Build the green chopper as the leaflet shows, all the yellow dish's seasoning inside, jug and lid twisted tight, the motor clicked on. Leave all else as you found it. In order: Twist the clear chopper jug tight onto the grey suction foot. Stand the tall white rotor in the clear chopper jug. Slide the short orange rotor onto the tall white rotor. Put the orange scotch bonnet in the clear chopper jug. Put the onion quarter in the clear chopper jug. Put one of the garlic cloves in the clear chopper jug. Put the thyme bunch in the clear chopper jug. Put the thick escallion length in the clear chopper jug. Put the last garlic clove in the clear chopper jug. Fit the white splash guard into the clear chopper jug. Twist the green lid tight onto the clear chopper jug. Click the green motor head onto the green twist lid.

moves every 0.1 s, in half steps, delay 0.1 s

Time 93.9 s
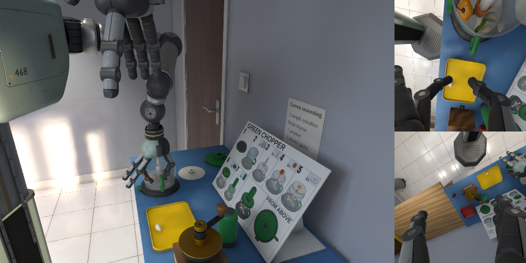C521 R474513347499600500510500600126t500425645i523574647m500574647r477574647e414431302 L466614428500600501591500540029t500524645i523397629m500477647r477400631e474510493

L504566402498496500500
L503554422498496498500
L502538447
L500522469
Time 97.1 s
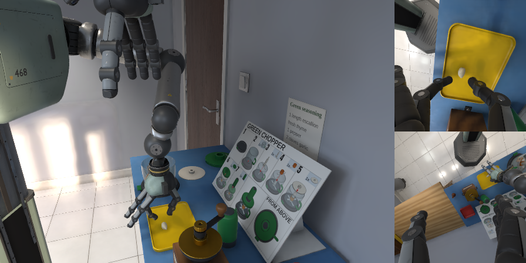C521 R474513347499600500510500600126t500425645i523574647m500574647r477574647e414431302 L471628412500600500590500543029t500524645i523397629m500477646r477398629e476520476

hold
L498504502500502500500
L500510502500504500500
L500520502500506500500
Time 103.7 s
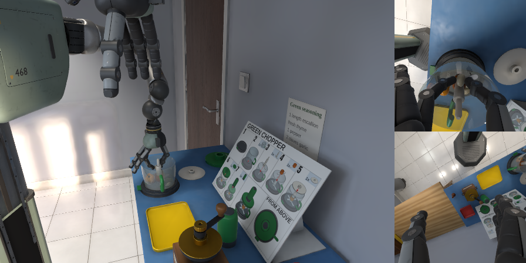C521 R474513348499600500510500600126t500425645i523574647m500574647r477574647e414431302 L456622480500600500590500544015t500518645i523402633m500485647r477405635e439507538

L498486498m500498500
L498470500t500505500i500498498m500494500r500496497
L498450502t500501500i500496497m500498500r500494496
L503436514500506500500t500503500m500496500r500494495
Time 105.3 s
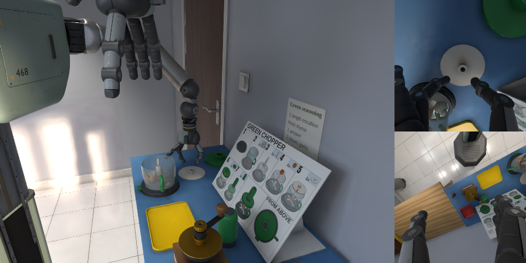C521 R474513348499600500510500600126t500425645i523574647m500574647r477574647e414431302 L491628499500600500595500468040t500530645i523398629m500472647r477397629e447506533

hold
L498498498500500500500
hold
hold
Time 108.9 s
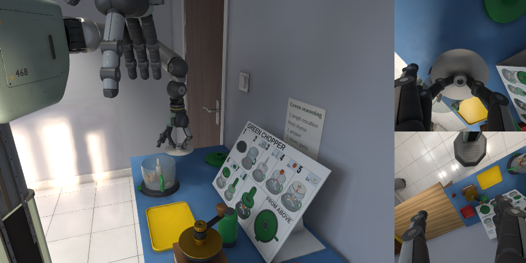C521 R474513348499600500510500600126t500425645i523574647m500574647r477574647e414432302 L477603488501600500595499468022t500520645i523415642m500481646r477417643e438498540

L421498436
L435504449
L454506464
L471506477
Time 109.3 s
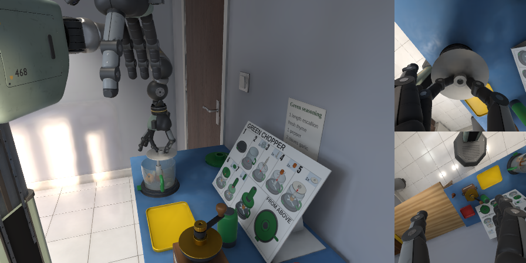C521 R474513348499600500510500600126t500425645i523574647m500574647r477574647e414431302 L462603475500600500595500468022t500520645i523415642m500481646r477417643e440500538

L486504488
L491502496498500500500
hold
L498498500
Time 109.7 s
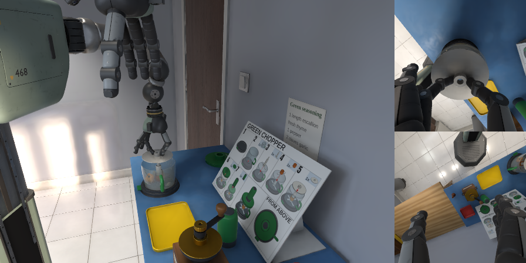C521 R474513348499600500510500600126t500425645i523574647m500574647r477574647e414431302 L459604473500600499595500468022t500520645i523415642m500481646r477417643e442501537

hold
hold
L500498500
hold
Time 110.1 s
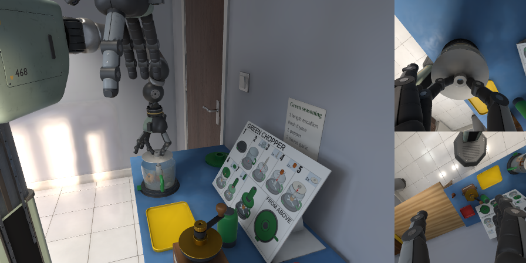C521 R474513348499600500510500600126t500425645i523574647m500574647r477574647e414431302 L459604473500600499595500468022t500520645i523415642m500481646r477417643e441501538

hold
hold
L498502500
L498506498
L498514498
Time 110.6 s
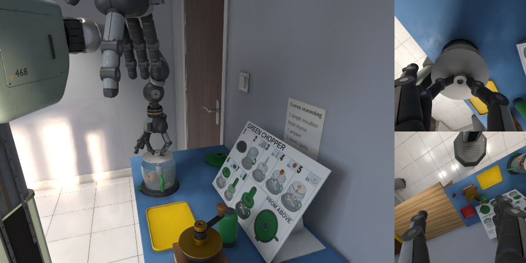C521 R474513348499600500510500600126t500425645i523574647m500574647r477574647e414431302 L460605474500600499595500468022t500520645i523415642m500481646r477417643e441501538

L500520498
L500524498
L498528498
L498526498
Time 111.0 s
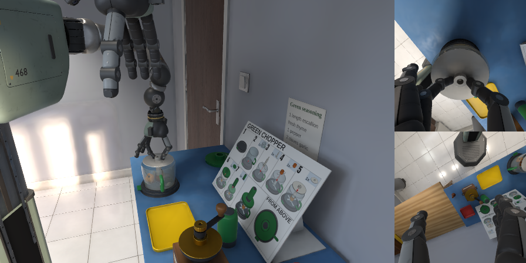C521 R474513348499600500510500600126t500425645i523574647m500574647r477574647e414431302 L460609473500600499595500468022t500520645i523415642m500481646r477417643e442503537

L498522498
L498514498
L498508498
hold
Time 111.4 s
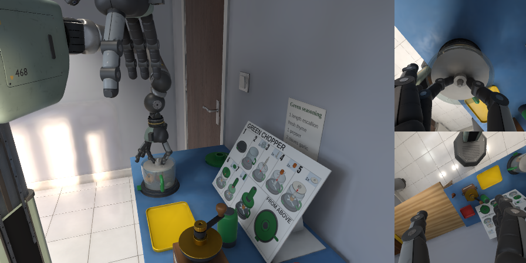C521 R474513348499600500510500600126t500425645i523574647m500574647r477574647e414431302 L460614473500600499595500468022t500520645i523415642m500481646r477417643e443505536

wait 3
L498496498t500496499m500507499
L498494498t500498500m500502500
L498494498t500501500m500499500
L498492500
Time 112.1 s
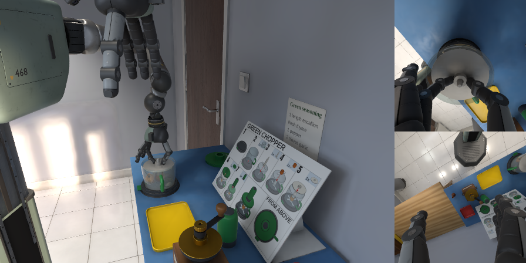C521 R474513348499600500510500600126t500425645i523574647m500574647r477574647e414431302 L460614473500600499595500468023t500521645i523415642m500480647r477417643e443505536

L498488500m500499499
L496484499t500501500e505486495
L496476499502500500500t500503500m500497500e506482499
L498468498t500507500i500491494m500493500r500490494
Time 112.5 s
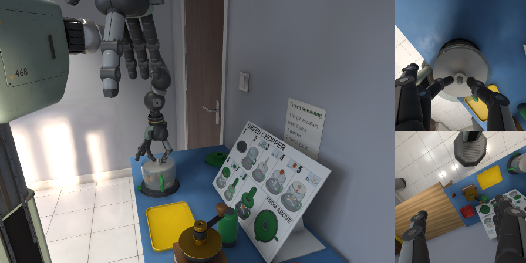C521 R474513348499600500510500600126t500425645i523574647m500574647r477574647e414431302 L460611473500600499595500467025t500522645i523415642m500479646r477417643e443503536

L498472498t500508500i500489492r500487492
L498480500t500506500i500488492r500487491
L498490500i500489492r500489492
Li500492494r500492493
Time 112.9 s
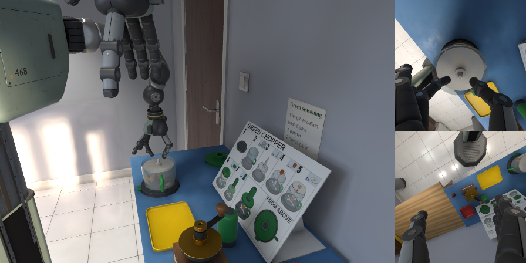C521 R474513348499600500510500600126t500425645i523574647m500574647r477574647e415431302 L460606473500600500595500468038t500529645i523404635m500473646r477405635e443501537

Li500495496r500494495
hold
hold
Lr500499499
hold
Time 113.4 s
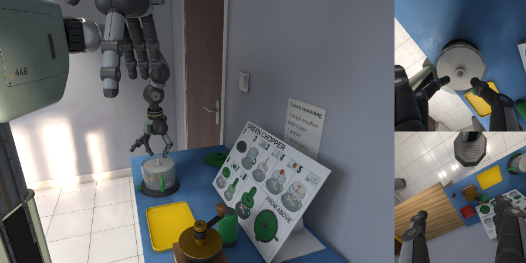C521 R474513348499600500510500600126t500425645i523574647m500574647r477574647e415431302 L460606473500600500595500468039t500529645i523399630m500472646r477398629e443501537

L496498499
Lr500499500
hold
hold
Lt500502501i500500499m500497501r500502502
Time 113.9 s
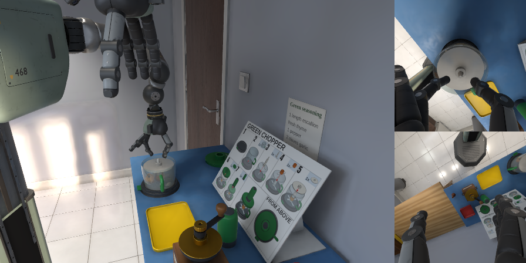C521 R474513348499600500510500600126t500425645i523574647m500574647r477574647e415431302 L459606473500600500595500468039t500529645i523399630m500472646r477397629e443501537

Lt500514503i500507505m500486503r500509507
Lt500526504i500514510m500475503r500518512
Lt500537501i500521512m500462500r500525515
Lt500534498i500515508m500465498r500521512
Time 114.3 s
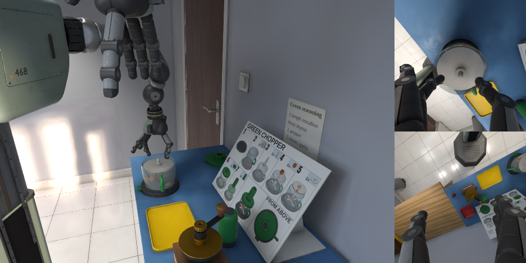C521 R474513348499600500510500600126t500425645i523574647m500574647r477574647e415431302 L459606473500600500595500468071t500544649i523411640m500456650r477408637e443501537

Lm500476497
Lt500515496i500506502
Lr500503501
Li500503501m500499499
